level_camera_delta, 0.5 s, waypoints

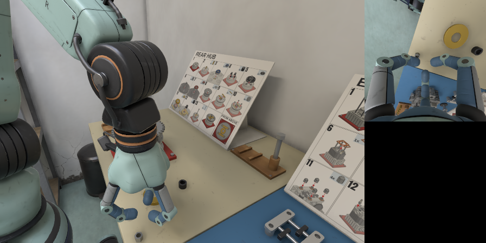R -65 298 247, 0 100 1, 92 -1 40, 24, tips 0 -20 133, 17 10 133, -17 10 132. Base. Camera 345, 0 42 91, 100 -1 0

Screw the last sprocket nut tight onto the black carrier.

R492505482499474501499t500500500i500500500m500500500 B500500500
